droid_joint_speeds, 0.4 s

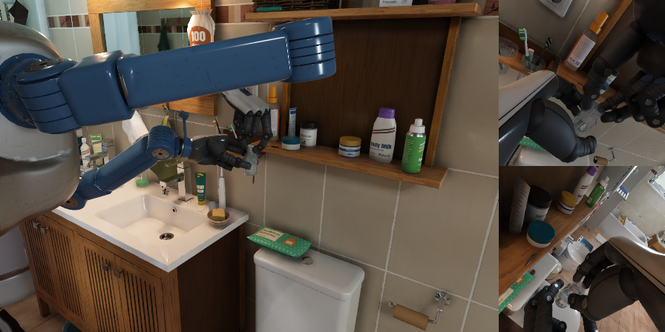R joints 108 52 -104 123 81 -116 149, 600 -332 1245, 0 1 -100, 13 -99 -1, 23, tips 26 44 176, 34 89 178, 8 88 177, -15 61 79, -31 60 72. L joints 30 2 -62 115 -13 -63 116, 597 -330 1194, 23 -91 -34, -97 -25 0, 54, tips 21 -29 176, 34 -104 178, 9 -104 178, -14 -57 91, -30 -55 81. Torso joints 550. Camera -259 -927 1544, 77 54 -33, 58 -82 1

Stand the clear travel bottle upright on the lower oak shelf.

[0.06, 0.05, -0.04, -0.01, -0.01, 0.02, -0.08, 0.94, -0.003, 0.000, 0.000, 0.000, 0.000, 0.000, 0.000, 0.000, 0.000, 0.000, 0.000, 0.000, 0.000, 0.000, 0.000, -0.06, 0.20, 0.03, 0.24, 0.05, -0.03, -0.02, 0.61, 0.000, 0.000, 0.000, 0.000, 0.000, 0.000, 0.000, 0.000, 0.000, 0.000, 0.001, 0.003, -0.001, 0.001, 0.006, 0.000]
